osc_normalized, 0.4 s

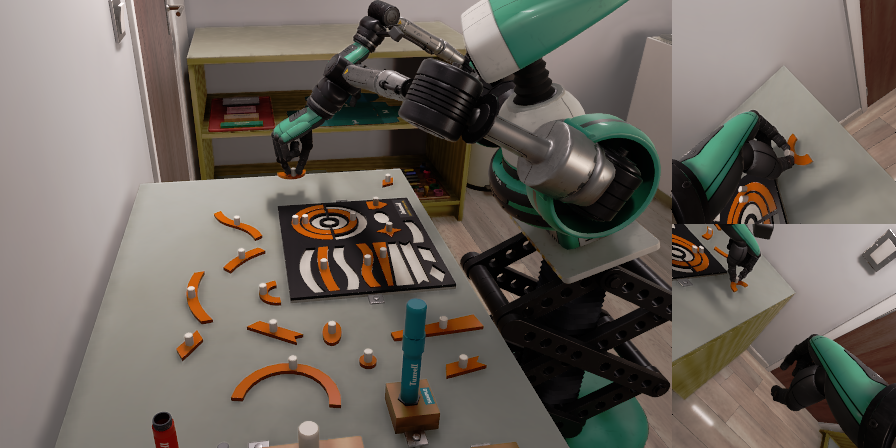R 418 -378 115, 0 0 -100, 96 27 0, 15, tips 15 25 124, 15 68 125, 6 44 74, -9 40 65, -21 39 59. L 561 -130 59, 0 0 -100, -100 4 0, 0, tips 15 -36 125, 16 -57 126, 7 -45 64, -10 -42 58, -22 -41 52. Base. Camera 628 999 550, -12 -87 -48, -99 14 0

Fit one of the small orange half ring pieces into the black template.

[0.000, 0.000, 0.000, 0.000, 0.000, 0.000, 0.67, 0.000, 0.000, 0.000, 0.000, 0.000, 0.000, 0.000, 0.000, 0.000, 0.000, 0.000, 0.000, 0.000, 0.000, 0.000, -0.114, 0.190, 0.043, 0.015, 0.003, 0.465, 1.00, 0.000, 0.000, 0.000, 0.000, 0.000, 0.000, 0.000, 0.000, 0.000, 0.000, 0.000, 0.000, 0.000, 0.000, 0.000, 0.000, 0.000, 0.000]
